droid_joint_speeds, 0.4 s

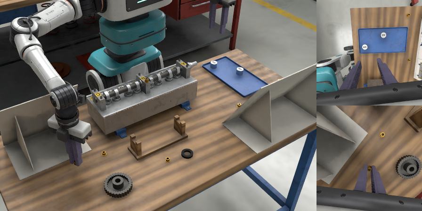R joints 103 69 -120 70 -79 74 -116, 468 -552 63, 1 0 -100, 91 41 1, 12. L joints 102 63 -80 131 109 -102 -19, 320 239 226, 0 0 -100, 100 1 0, 50. Torso joints 374. Base. Camera 1321 -900 995, -61 49 -62, 63 78 0

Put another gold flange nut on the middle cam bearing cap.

[0.42, -0.10, 0.12, 0.50, -0.04, 0.46, -0.69, 1.00, 0.00, 0.00, 0.00, 0.00, 0.00, 0.00, 0.00, 0.61, 0.001, 0.000, 0.000, 0.000]
